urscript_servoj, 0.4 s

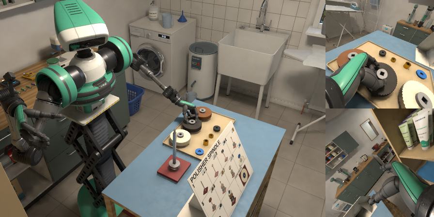R joints 12 44 62 133 63 -97 82, 342 -461 518, 81 49 -32, 51 -86 -3, 96, tips 15 -12 123, 21 106 124, 4 106 125, -13 107 122, -28 104 102. L joints -29 52 2 117 7 -31 108, 438 337 57, 53 -50 -69, -68 -73 0, 21, tips 16 -19 124, 16 -68 126, 6 -43 73, -10 -40 65, -21 -39 58. Torso joints 387. Base. Camera 1018 -836 1076, -45 68 -58, 84 55 -2
servoj([0.2085, 0.7742, 1.0835, 2.3146, 1.1069, -1.6895, 1.4286]) # right
rq_move(0) # right
set_thumb([0.015, -0.012, 0.123]) # right
set_index([0.021, 0.106, 0.124]) # right
set_middle([0.004, 0.106, 0.125]) # right
set_ring([-0.013, 0.107, 0.122]) # right
set_little([-0.028, 0.104, 0.102]) # right
servoj([-0.5134, 0.9143, 0.0404, 2.0400, 0.1149, -0.5420, 1.8909]) # left
rq_move(198) # left
set_thumb([0.016, -0.019, 0.124]) # left
set_index([0.016, -0.068, 0.126]) # left
set_middle([0.006, -0.043, 0.073]) # left
set_ring([-0.010, -0.040, 0.065]) # left
set_little([-0.021, -0.039, 0.058]) # left
set_torso([0.387])
set_base([0.000, 0.000, 0.0000])

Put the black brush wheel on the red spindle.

servoj([0.2086, 0.7736, 1.0850, 2.3142, 1.1076, -1.6900, 1.4274]) # right
servoj([-0.5441, 0.9529, 0.0935, 2.1025, 0.1608, -0.5889, 1.8926]) # left
rq_move(238) # left
set_thumb([0.016, -0.028, 0.124]) # left
set_index([0.017, -0.059, 0.124]) # left
set_middle([0.006, -0.043, 0.069]) # left
set_ring([-0.010, -0.040, 0.061]) # left
set_little([-0.020, -0.040, 0.054]) # left
set_base([0.000, 0.000, -0.0003])
